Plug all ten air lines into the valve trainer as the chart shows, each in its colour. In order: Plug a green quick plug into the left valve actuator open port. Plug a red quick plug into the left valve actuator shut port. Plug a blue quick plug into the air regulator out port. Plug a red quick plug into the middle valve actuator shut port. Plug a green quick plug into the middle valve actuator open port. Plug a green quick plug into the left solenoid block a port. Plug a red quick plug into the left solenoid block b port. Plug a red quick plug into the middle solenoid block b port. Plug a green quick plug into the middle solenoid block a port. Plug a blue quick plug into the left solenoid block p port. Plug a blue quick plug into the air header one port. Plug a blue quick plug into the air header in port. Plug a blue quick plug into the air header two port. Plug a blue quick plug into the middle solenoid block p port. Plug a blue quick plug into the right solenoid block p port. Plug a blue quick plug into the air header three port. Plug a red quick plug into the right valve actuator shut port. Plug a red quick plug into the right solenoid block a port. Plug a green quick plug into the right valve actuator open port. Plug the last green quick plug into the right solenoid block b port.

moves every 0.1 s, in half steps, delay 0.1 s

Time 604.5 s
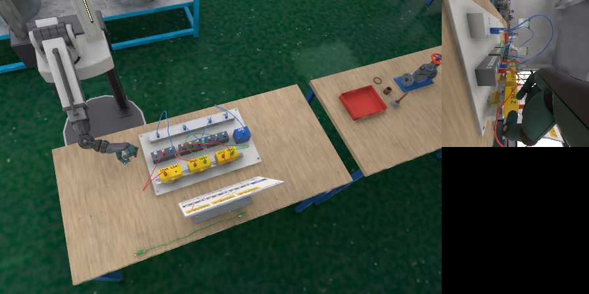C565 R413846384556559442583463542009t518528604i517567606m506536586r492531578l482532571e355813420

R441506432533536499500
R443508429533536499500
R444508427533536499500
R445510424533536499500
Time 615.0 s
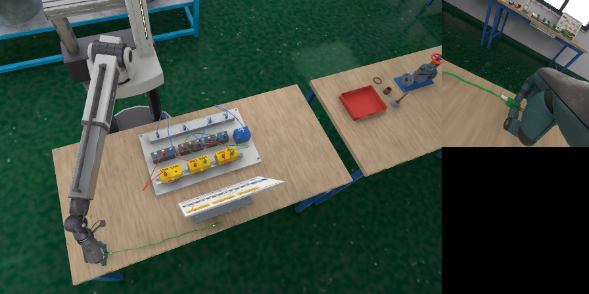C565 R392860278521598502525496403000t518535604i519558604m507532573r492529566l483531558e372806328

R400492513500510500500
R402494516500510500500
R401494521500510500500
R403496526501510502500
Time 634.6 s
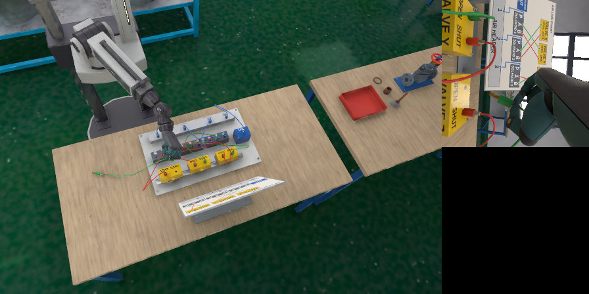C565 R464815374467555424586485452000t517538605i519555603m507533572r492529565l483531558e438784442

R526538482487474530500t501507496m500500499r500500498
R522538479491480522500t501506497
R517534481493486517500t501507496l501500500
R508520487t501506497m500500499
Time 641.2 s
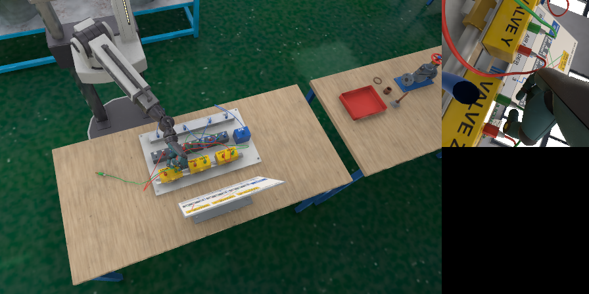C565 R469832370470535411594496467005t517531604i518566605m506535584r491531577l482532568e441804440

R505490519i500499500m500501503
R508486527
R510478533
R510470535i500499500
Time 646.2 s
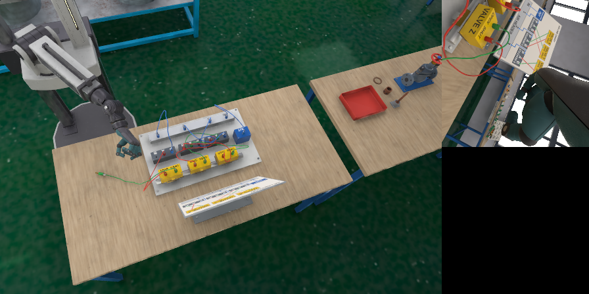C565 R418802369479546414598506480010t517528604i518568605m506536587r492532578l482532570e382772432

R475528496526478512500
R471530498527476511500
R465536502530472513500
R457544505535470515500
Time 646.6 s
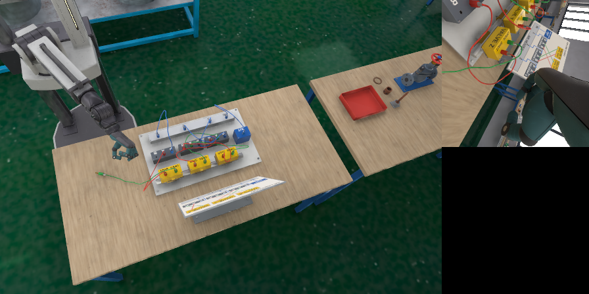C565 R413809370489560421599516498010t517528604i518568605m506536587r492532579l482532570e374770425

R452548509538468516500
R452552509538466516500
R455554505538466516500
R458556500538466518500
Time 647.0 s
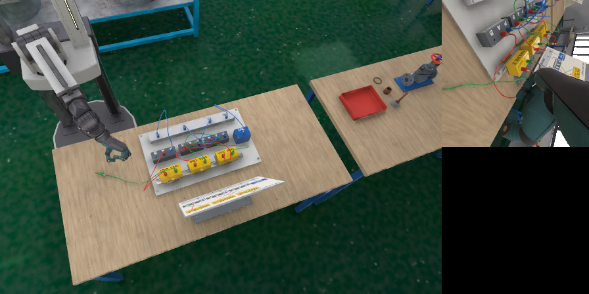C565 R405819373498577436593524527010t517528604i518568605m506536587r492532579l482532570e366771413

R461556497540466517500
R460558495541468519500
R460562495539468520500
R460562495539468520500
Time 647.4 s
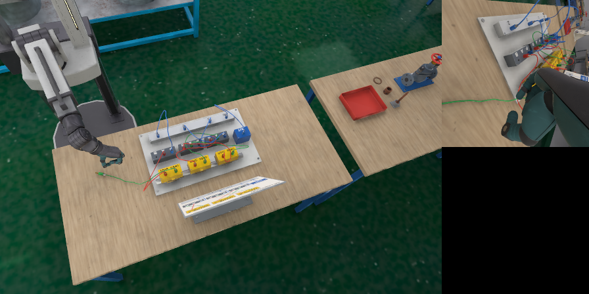C565 R397831374501591459580523555010t517528604i518568605m506536587r492532579l482532570e364777396

R462564495539468520500
R461566493539468520500
R462572495539468520500
R462574495537468521500
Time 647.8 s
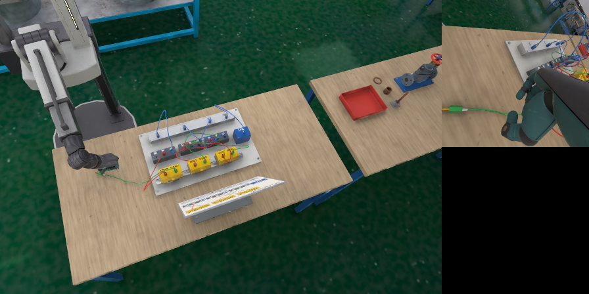C565 R389845374497599485562514577010t517528604i518568605m506536587r492532579l482532570e366789378

R462574495535468519500
R466572495532472518500
R475564496524480515500
R482550498517488511500
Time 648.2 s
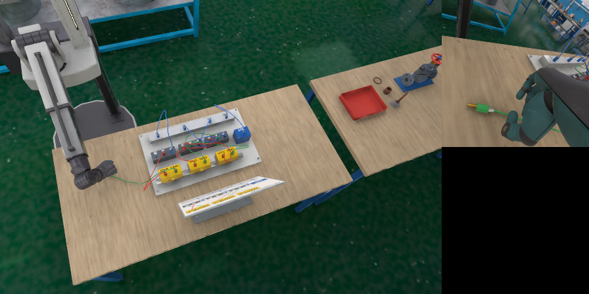C565 R382860374486599507543500590010t517528604i518568605m506536587r492532579l482532570e371806366

R491528499508494505500
R496510499503498503500
hold
hold
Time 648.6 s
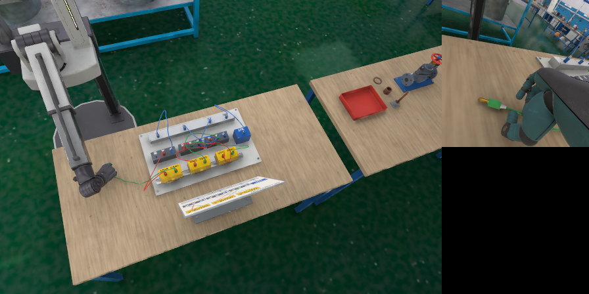C565 R380865375483598512540496592010t517528604i518568605m506536587r492532579l482532570e371810364

R484506504
R469512509
R467518510
R477522506
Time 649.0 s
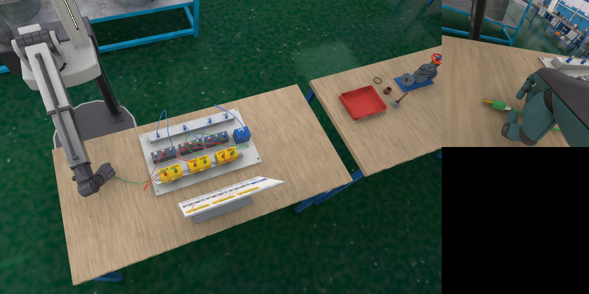C565 R376866376483598511540496592010t517528604i518568605m506536587r492532579l482532570e367812365

R487524505
R492522503
R496518499
R497514499
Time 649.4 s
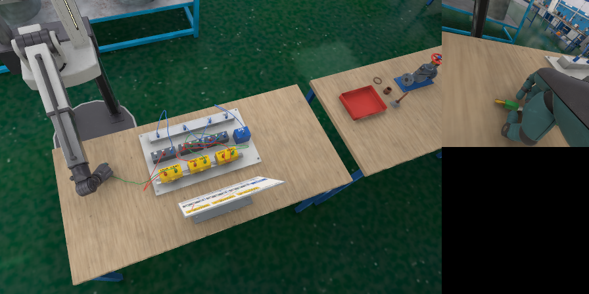C565 R374871377483598512540496592010t517528604i518568605m506536587r492532579l482532570e366816366

hold
hold
Rt500501501i500498500
Rt500505501i500495500
hold
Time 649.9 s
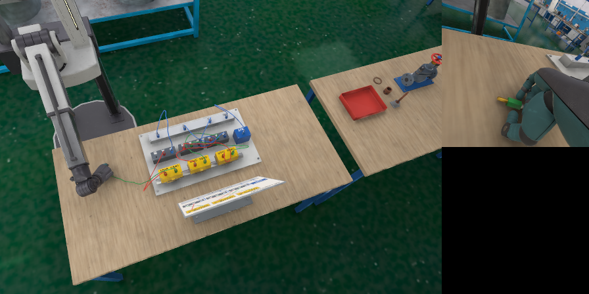C565 R373872377483598511540496592008t517529604i518566605m506536587r492532579l482532570e366817366

Rt500504500i501495499
Rt500502500i501495499
Rt500502500i501495499
Rt500498500i500499499
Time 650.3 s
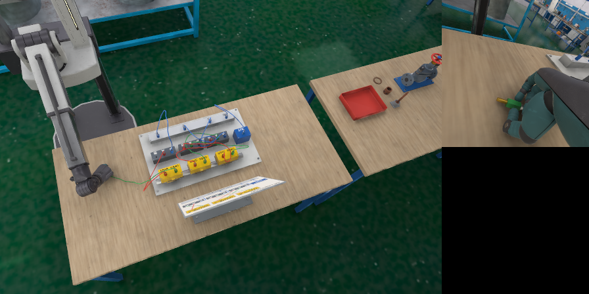C565 R373872377483598511540496592001t518532604i519561605m506536587r492532579l482532570e366817366

Rt500501499i500497498m500499498r500499498l501500499
R499502498t501505497i501494496m500498496r500499496l501499496
R499502498t501508497i502492496m500498496
Rm500498496r500499496l502499496
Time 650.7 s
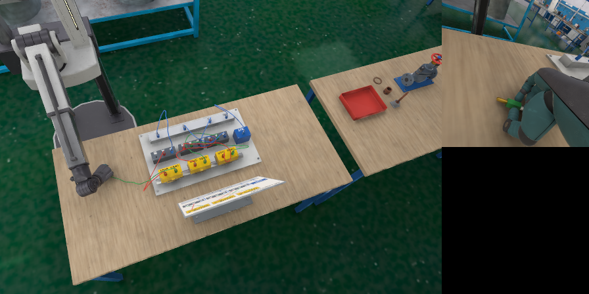C565 R373872377483598511540496592000t518534603i519560604m506535584r492531576l482532567e366817366

R499494498t500508497i501491496m500498496r500499496l502500496
R499488498m500499496r500499496l501500496
R500480500t500508496i501491496m500499496r500499496l501499496
R500474500i501493497m500499496r500499496l500499496
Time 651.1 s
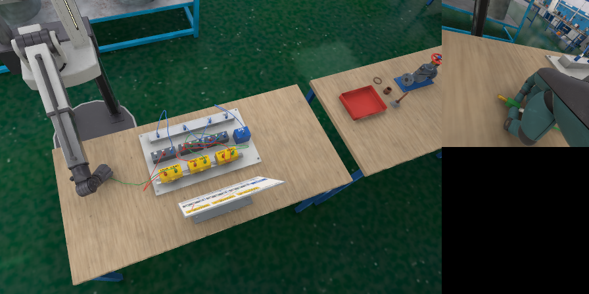C565 R374870377483598511540496592000t518535604i519557603m507533579r492530572l484531562e366815366

R503466497t500505497i501496498m500499496r500499496l500500496
R505464496t500504497i501497499m500499496r500499496
R503476497m500500497r500500496
Rt499503497
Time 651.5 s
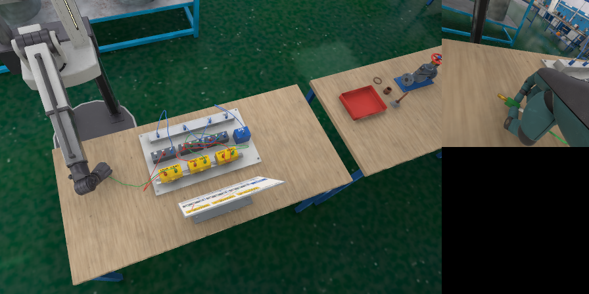C565 R374864377483598511540496592000t519536605i519558604m507532574r492529567l483531558e366809366

R499498498m500501498l500500501
hold
hold
R499512498
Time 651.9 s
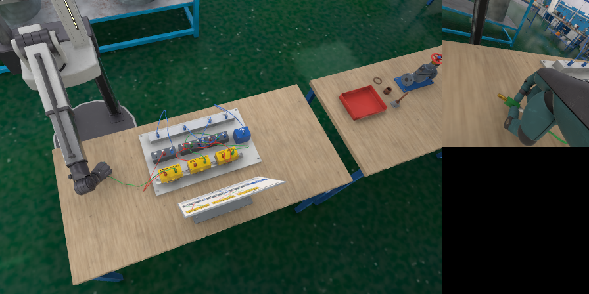C565 R374864377483598511540496592000t518536605i519559605m507533572r492529566l483531558e367809366

R499524498
R499528498
R498528501
R498524501
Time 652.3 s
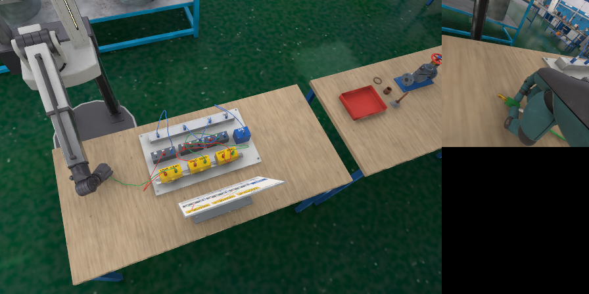C565 R374869377482598512540496592000t518536605i519559605m507533572r492529566l483531558e367814366

R499520498
hold
R499504498
Rt499503497i500495497r500500498l501500501
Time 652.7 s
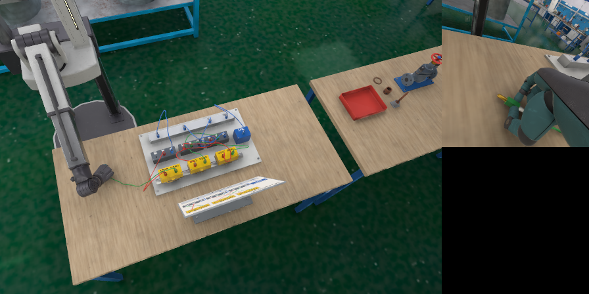C565 R374871377483598512540496592000t518536604i519559605m507533572r492529566l483531558e367816366

hold
Rt500503498i501496498
Rt500501500i501499500r500500499l500500501
Rt500499500i501500500r500500501l499500500
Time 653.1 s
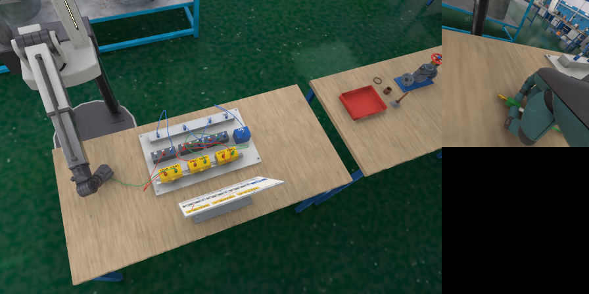C565 R374871377483598511540496592000t518536604i519559605m507533572r492529566l483531558e367816366

Ri500501500r500500501
Rt500499500r499500500
Rt500498500i500501500r500500499l501500500
Rt500496502i499503501
Rt500493500i499508501m500501505r500500503l500500502
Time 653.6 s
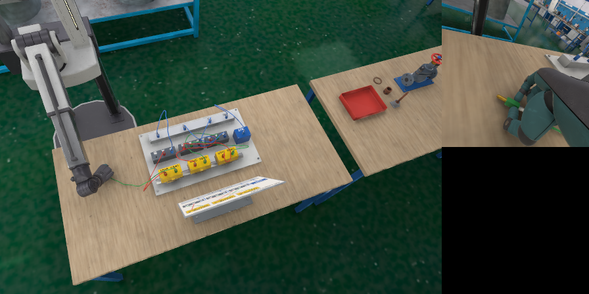C565 R374872377483598511540496592000t518533605i519561605m507533572r492529566l483531558e367816366

Rt499494501i498509501m500502508r499502505l500500508
Rt499497499i499505500m500502511r499501506l500500506
Rm500502509r500502505l500500506
Ri500499499m500502506r500501503l500500505
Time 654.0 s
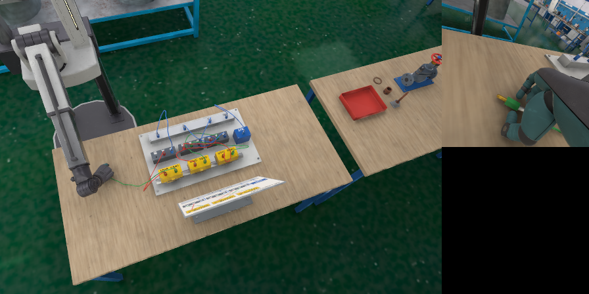C565 R374872377483598511540496592010t518527604i518569606m507535583r491530573l482531564e367816366

R502498499r500501503
R511486494i500499500m500501502l500501502
R522472490r500500502l500501502
R528464488r500500502l500501502
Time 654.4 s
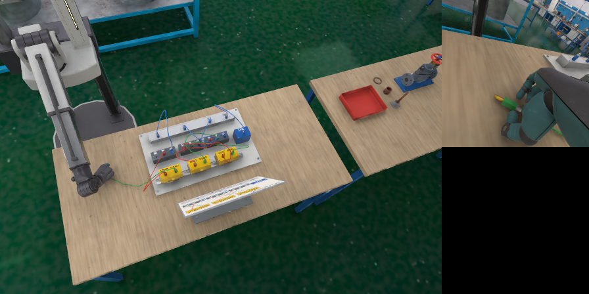C565 R377869376483598511540496592010t518528604i518568605m507536586r492531577l482531568e369814365

R525466487l500501502
R514478491l500501502
R505492496
hold
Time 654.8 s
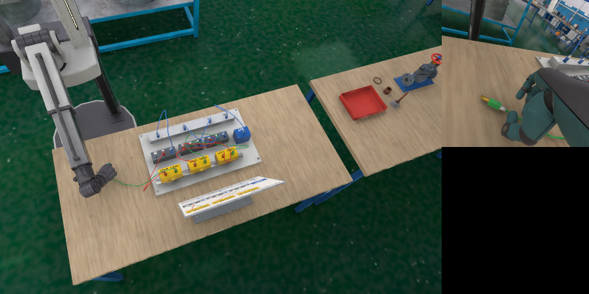C565 R380864374483598511540496592010t517528604i518568605m507536586r492531578l482532570e372810363

hold
R484506504500512500500
R471512508500524500500
R469518509500528500500
R477522506500522500500
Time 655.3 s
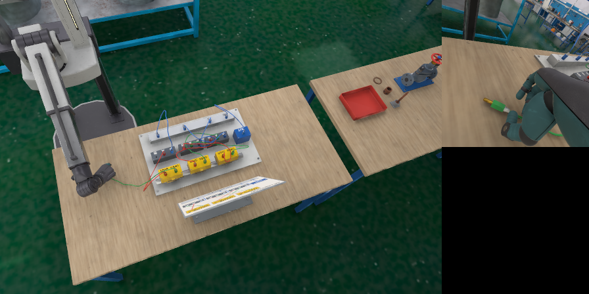C565 R377866375484598513550497587010t517528604i518568605m507536586r492531578l482532570e365811365

R484526504500514500500
R490526502
R494524500
R497518499
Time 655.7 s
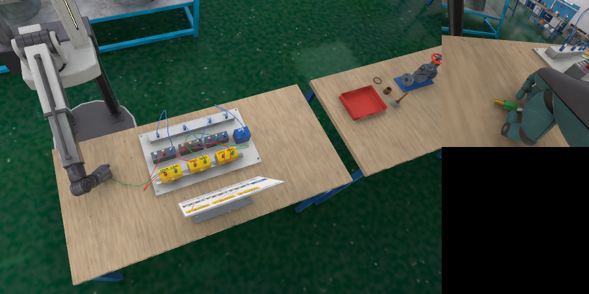C565 R374871376485598515557497582010t517528604i518568605m507536586r492531578l482532570e361816366

R500510500
hold
hold
Rt500503501i500497500
Rt500505501i501495500
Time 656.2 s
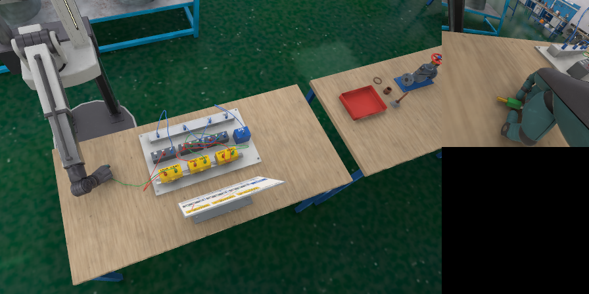C565 R374872376485598514557497582009t518528604i518567605m507536586r492531578l482532570e361816366

hold
Ri501495499
Ri500495499
Rt499502500i500495499
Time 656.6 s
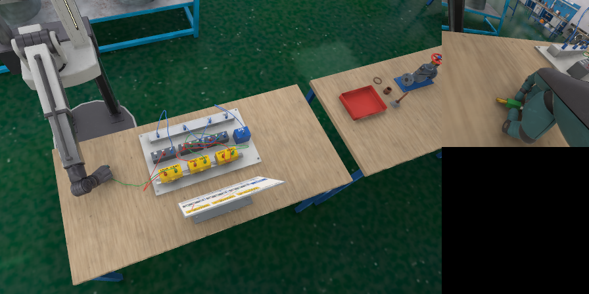C565 R374872376485598514557497582002t518532604i519561605m507536586r492531578l482532570e361816366

Rt500499500i500499499
Rt500503498i501496497m500499498r500499497l501500498
Rt500506497i501493495m500498496r500499496l502499496
Rt500507497m500498496r500499496
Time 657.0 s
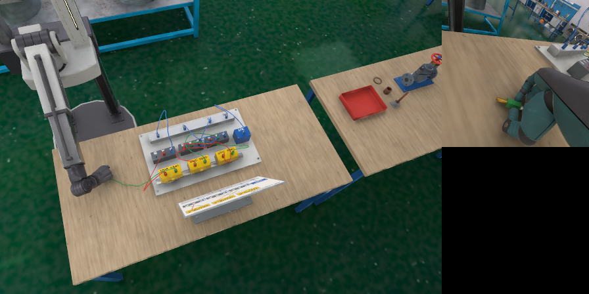C565 R374873376485598514557497582000t518533603i519560604m507535585r492531576l482532568e361817366

R497498499t500507498i502491496m500498496r500499496l502499496
R497492499m500498496r500499496l501499496
R500484500t500505498i502492497m500499496r500499496l501499496
R502478499i501495498m500499496r500499496l501499496
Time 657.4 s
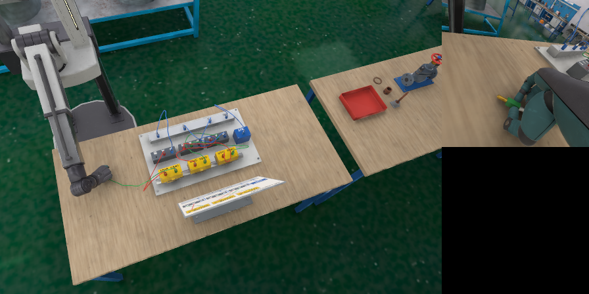C565 R374871377485598514557497582000t518534604i520557603m507533580r492530572l483530563e361815366

R503472497t499502498i499499500m500499496r500499496l501500497
R502464495t499502497m500499496r500499496
R503468497m500499496r500499496l500501499
R501484497m500500497l500501499
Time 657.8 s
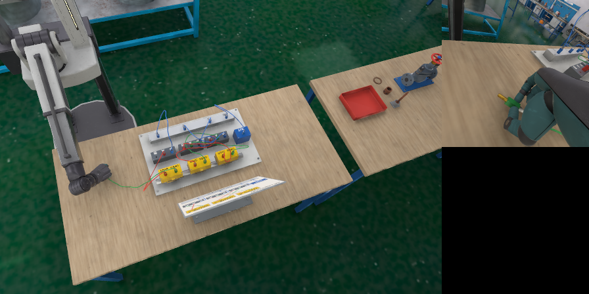C565 R375864376485598514557497582000t518535604i519559604m507532575r492528568l484530559e361810366

hold
R499500498
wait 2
R500490506499498498500
R502478516497498499500
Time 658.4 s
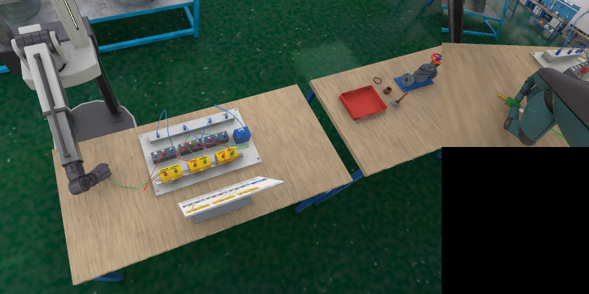C565 R375863376485598514556497583000t518535603i519559604m507532573r492528567l483531558e361809367

R508464535492498501500
R515456554482500504500
R519456565472502510500
R524460566462506514500
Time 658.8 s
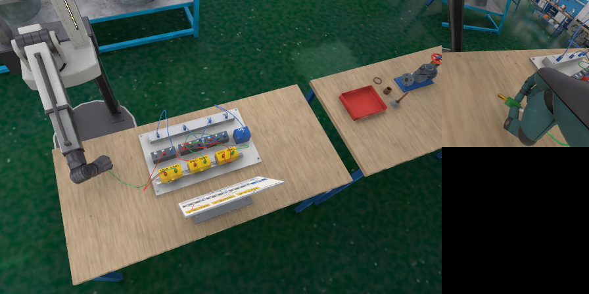C565 R378855386481598502556509582000t518535603i519559604m507532573r492528567l483531558e365798382

R526464561456508514500
R528466554455508510500
R530470549453508506500
R535470545453508504500
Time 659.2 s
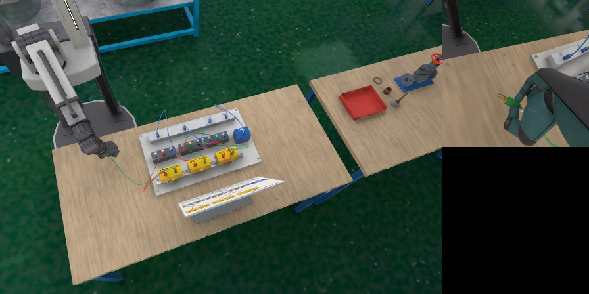C565 R383848397472592472559540571000t518535603i519559604m507532573r492528567l483531558e370787409

R544474533452508502500i501496498r500501498
R557478518452508496500t500503498m500500498
R570484505452506490500i501495497r500500497l500500499
R580486497454502485500t500504497i501494497m500500498
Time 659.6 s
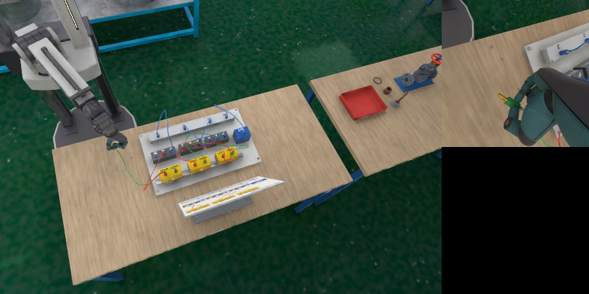C565 R395843401470577443563561549000t518535604i519559604m507532572r492529566l483531558e378783430

R586488497455500480500t500505496i501493496r499500497
R589490498458500477500t500506495m500500499
R585494499458498473500i502493496
R581496501461494469500
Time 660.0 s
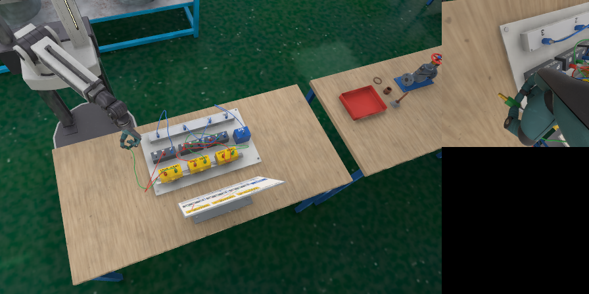C565 R414840399480559422572563528000t519536604i519558604m507532570r492528564l483531557e386786443

R577498502464492466500
R572502500467488463500
R563502497472484459500
R553502494479482459500
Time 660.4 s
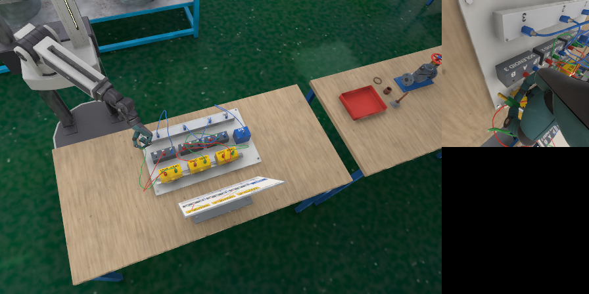C565 R430839399499541409585548521000t519536604i520558604m507532570r492528564l483531557e388795450

R543500489483480459500
R534494483487476458500
R522488484493476462500
R511492490499480475500
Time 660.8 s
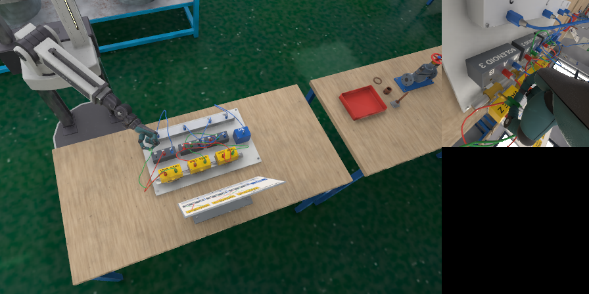C565 R439836397523530407592525531000t519536604i520558604m507532570r492528564l483531557e383802447

R505498492501484485500
R505496492502484489500t499504495i500494497
R504490492504484488500t499501497i499498499m500500499l501500500
R504488494507478483500m500500501r500501499l501500501
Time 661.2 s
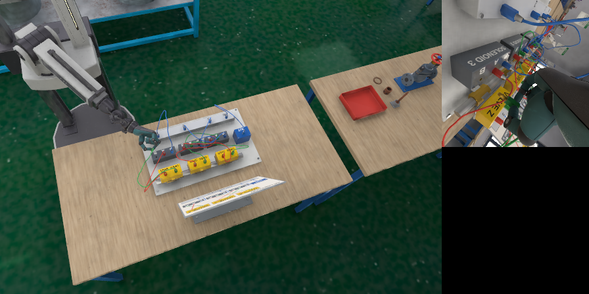C565 R441835397537528411590515541000t519536604i520559604m507532570r492528564l483531557e380804443

R503488497510468480500l501500502
R508506493514464486500i500496499
R512530487517468494500t499503497l501500501
R514542484515478499500t499504497i501494498m500500499
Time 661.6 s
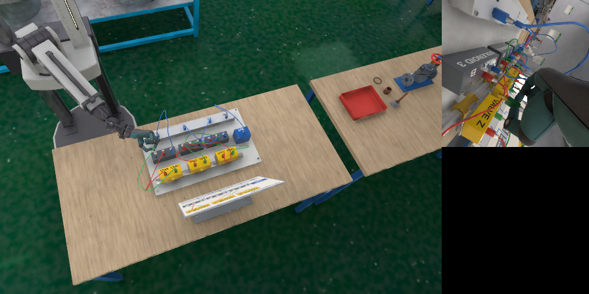C565 R443836397558530424579501561000t518535603i519559604m507532571r492529565l483531557e377807432

R510542486509490501500i501493497r500500498
R505528490505496502500t500503497i501495497
Rt500501498i501497499
Rm500500501
